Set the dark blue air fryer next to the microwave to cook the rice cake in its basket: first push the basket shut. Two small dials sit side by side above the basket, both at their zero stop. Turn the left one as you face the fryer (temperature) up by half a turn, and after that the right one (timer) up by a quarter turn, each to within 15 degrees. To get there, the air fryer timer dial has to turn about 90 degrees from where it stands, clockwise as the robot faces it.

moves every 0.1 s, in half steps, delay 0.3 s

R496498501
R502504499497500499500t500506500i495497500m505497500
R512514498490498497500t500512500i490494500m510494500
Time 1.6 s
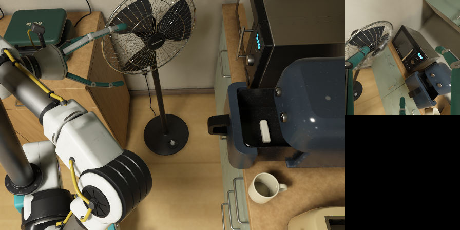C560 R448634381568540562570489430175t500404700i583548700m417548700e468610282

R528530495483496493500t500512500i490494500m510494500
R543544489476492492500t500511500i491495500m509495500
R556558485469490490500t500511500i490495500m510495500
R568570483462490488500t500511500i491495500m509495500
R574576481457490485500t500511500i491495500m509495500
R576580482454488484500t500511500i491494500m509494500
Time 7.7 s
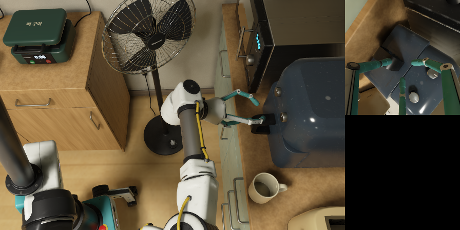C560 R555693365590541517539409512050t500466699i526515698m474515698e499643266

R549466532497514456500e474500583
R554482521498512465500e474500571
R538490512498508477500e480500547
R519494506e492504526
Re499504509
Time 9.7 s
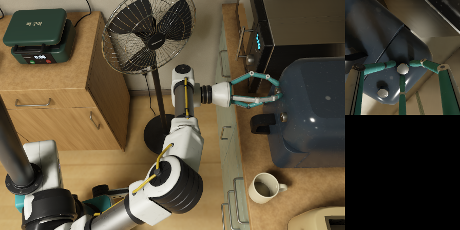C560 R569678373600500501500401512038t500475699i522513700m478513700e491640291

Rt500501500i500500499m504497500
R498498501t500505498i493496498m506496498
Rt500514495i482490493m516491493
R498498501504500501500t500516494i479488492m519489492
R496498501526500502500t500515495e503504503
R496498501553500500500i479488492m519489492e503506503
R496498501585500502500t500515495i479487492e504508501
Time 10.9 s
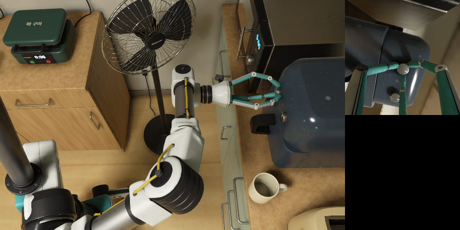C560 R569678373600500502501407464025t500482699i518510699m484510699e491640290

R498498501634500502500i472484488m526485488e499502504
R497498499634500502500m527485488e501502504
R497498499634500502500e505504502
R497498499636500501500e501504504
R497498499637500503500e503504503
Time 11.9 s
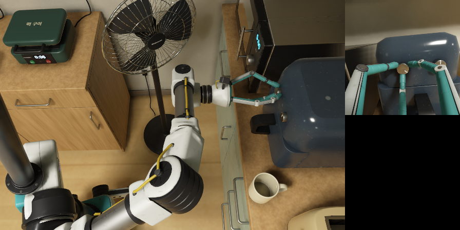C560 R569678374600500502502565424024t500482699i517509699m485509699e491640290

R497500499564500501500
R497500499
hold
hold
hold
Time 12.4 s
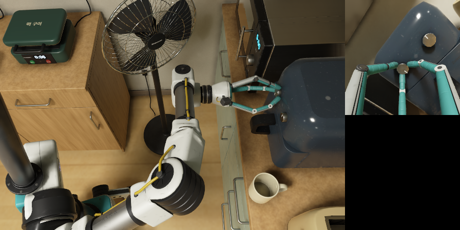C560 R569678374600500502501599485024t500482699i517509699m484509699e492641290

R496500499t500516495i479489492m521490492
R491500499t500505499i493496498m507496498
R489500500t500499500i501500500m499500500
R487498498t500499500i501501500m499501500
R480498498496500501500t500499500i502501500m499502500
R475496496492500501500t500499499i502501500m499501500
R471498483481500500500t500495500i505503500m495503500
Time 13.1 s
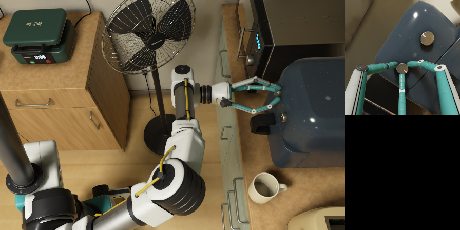C560 R569678374600500502500599488027t500480699i518509699m483509699e492641289

R468498469468500499500t500492500i507504500m492505500
R470498445459502497500t500493500i506504500
R477496428453502499500t500496500
R488498417451502500500e490458448
R498498416451500500500e489458444
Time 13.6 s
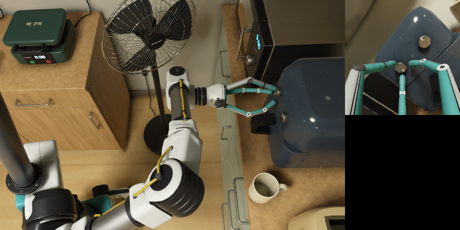C560 R564678371600500502500598479040t500474699i523513699m477513699e491639288

R507498430451500500500e487464458
R515498446451500500500
R522498467455502499500
R526498483461502499500t500502500i498499500m502499500
R530498494472502499500i497499500m503498500
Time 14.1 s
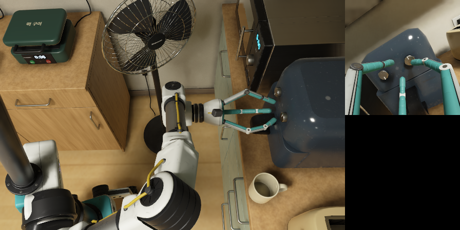C560 R562678355600500502501585448048t500470699i526515699m474515699e489629278

R527498499481500500500t500509498i488493497m512493497
R517496500t500503500i498499500m502499500
R509496501t500507499i492495498m509495498
Rt500497502i504502502m496503502
Rt500500501i500500501m500500501
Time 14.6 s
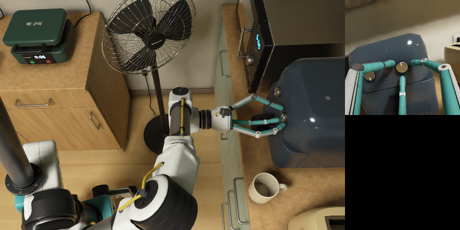C560 R568678351600500502501570428038t500474699i522513699m478512699e487627276

Rt500501500i499499500m502499500
Rt500512496i486492495m515491495
Rt500520494i476486491m524486491
Rt500521493i475486490m526485489
hold
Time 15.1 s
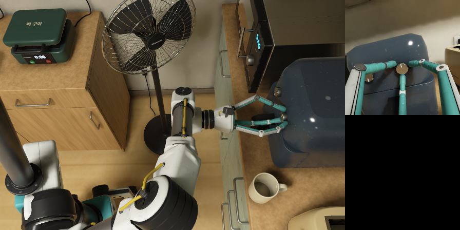C560 R569678351600500502501568427032t500477699i519511699m481511699e487627276

R496498501504500499500
R496498501525500500500
R496498501551500501500t500519494
R496498501584500503500e534540475
R496498501609500502500
R496498501623500501500
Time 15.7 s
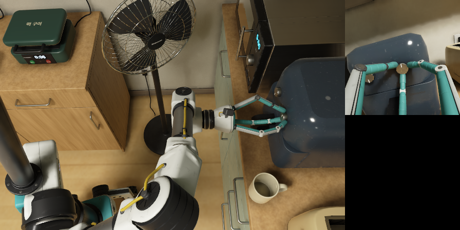C560 R570678351600500502501573432024t500480698i516509698m485509698e488627275

R497498499630500501500e535550473
R497498499632500501500e517526488
R496498499630500501500e514522491
R497498499615500502500
R497498499596500502500
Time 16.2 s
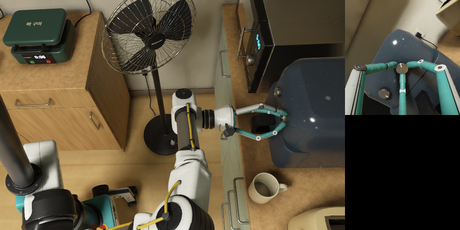C560 R570678351600501502499600504024t500480698i516509698m485509698e495637269

R497498499562500502500
hold
hold
hold
hold
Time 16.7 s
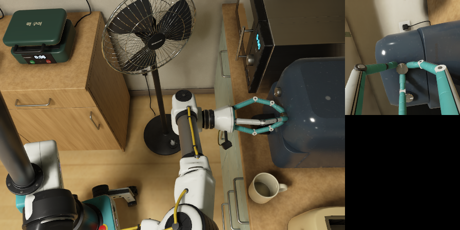C560 R570678351600500502498574567024t500480698i515509698m485509698e499643266

R495498498t500514495i482489493m519488492
R491498499t500505499i494496498m506496498
R489498498t500499500i501500500m500501500
R483498500
R460498499t500499500i501500500m501500500
R437498501t500498500i502501500m500500499e492488513
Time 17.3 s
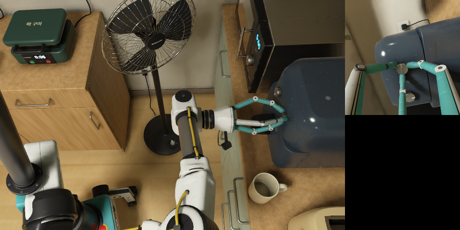C560 R569678351600500503498572569025t500480698i515510698m484509699e499643266

R417498499t500495500i505503500m496502499
R413496501t500488501i511506501m488506500
R437496501t500483501i515508501m484508501
R465498502500502500500t500481501i517509501m483509501
Ri513507500m488507500
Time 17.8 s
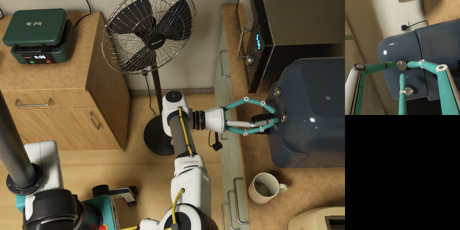C560 R561678351600500503498573569032t500476698i519511698m482511698e498641267

Ri507504500m493504500
R496498501
hold
hold
hold
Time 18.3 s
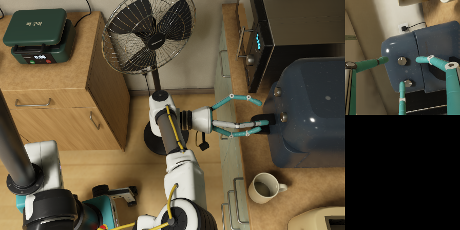C560 R553678351600500502498573569078t500454699i539522699m461523699e497640269

hold
hold
hold
hold
hold
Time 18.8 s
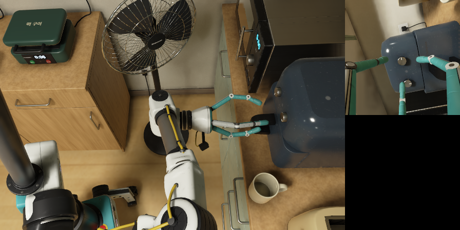C560 R553678350600500502498573569079t500454699i540523699m460523699e497640269

hold
hold
hold
hold
hold
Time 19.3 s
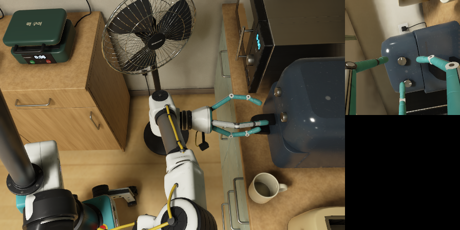C560 R553678351600500502498573569079t500454699i540523699m460523699e497640269

done
